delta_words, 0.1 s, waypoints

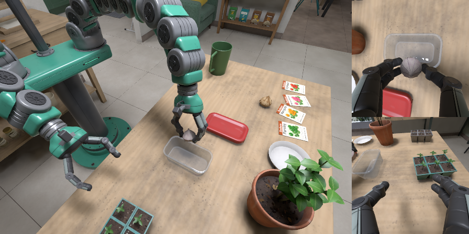R -214 447 196, 71 56 -43, -51 0 -86, 90, tips 0 -54 145, 12 54 147, -12 53 147. L 38 468 321, 6 92 -40, -86 25 45, 37, tips 0 30 146, 12 -24 147, -12 -24 147. Camera 1328, -1 76 65, 100 2 0

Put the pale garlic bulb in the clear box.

R away 1 open 1t500499500i500501499m500500499 L right 6 up 1 near 27 tipnear 3 cw 2 tipright 2 close 14t500490498i500507498m500507498
